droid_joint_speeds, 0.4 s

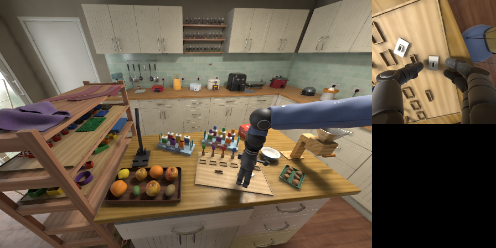R joints 121 59 -129 131 -72 5 11, 557 -361 54, -2 0 -100, -83 56 1, 50, tips 0 -37 176, 15 35 178, -15 35 178. Torso joints 701. Base. Head -5 30. Camera 146 -16 642, 86 -8 -50, -9 -100 0

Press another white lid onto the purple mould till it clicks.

[-0.03, -0.01, 0.00, -0.01, 0.02, -0.02, 0.00, 0.71, 0.000, 0.013, 0.000, 0.000, -0.015, 0.000, 0.000, -0.013, 0.000, 0.000, 0.000, 0.000, 0.000, 0.00, 0.00]
